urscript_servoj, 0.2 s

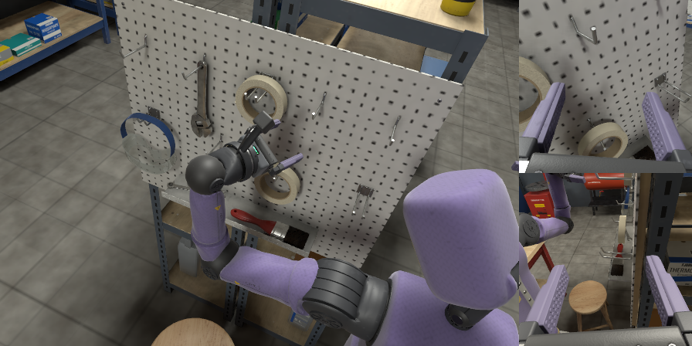R joints 75 38 -21 85 -44 85 -39, 349 -92 382, -16 99 -7, 99 16 4, 68. L joints 17 59 76 117 -71 96 -26, 229 340 377, 89 -45 -7, -44 -81 -39, 68. Torso joints 397. Camera -303 217 824, 68 21 -70, 39 -91 11
servoj([1.3033, 0.6646, -0.3625, 1.4905, -0.7719, 1.4909, -0.6877]) # right
rq_move(0) # right
servoj([0.2936, 1.0233, 1.3322, 2.0484, -1.2348, 1.6779, -0.4468]) # left
rq_move(0) # left
set_torso([0.397])

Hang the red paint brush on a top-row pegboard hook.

servoj([1.3018, 0.6646, -0.3625, 1.4909, -0.7720, 1.4908, -0.6885]) # right
servoj([0.2772, 1.0293, 1.3418, 2.0636, -1.2537, 1.6825, -0.3776]) # left
rq_move(11) # left
